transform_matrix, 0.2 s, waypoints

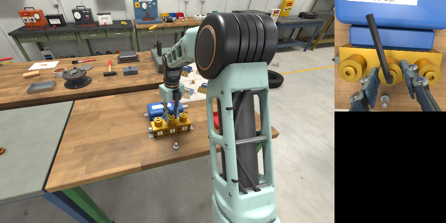R 548 95 982, -1 0 -100, 53 -85 0, 40. Base. Camera 4 132 1486, 76 -2 -65, -3 -100 0
matrix: 0.851 0.525 -0.005 0.548 0.525 -0.851 -0.001 0.095 -0.005 -0.002 -1.000 0.982; gripper: 0.040
base: 0.000 0.000 0.000

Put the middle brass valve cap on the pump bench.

matrix: 0.853 0.522 -0.005 0.548 0.522 -0.853 0.001 0.095 -0.004 -0.003 -1.000 0.991; gripper: 0.030
base: 0.000 0.000 0.001
